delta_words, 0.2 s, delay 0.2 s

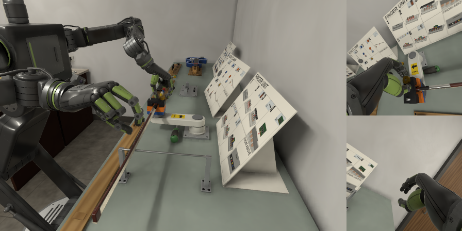R -82 199 388, 70 69 -18, 67 -72 -18, 20, tips 15 29 124, 23 64 125, 7 65 125, -10 40 66, -22 39 59. L -44 299 849, 0 100 -1, -98 0 -19, 27, tips 15 -26 125, 24 -67 125, 7 -68 125, -10 -40 66, -21 -39 60. Base. Camera 470, 1 42 91, 100 -1 0

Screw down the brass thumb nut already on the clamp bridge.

R down 1 tipaway 0t500500500i500499500m500500500r500500500l500500500 L right 1 down 3 tipaway 1 ccw 45 close 11t500494500i500504500m500505500r500500500l500500500 B500500500
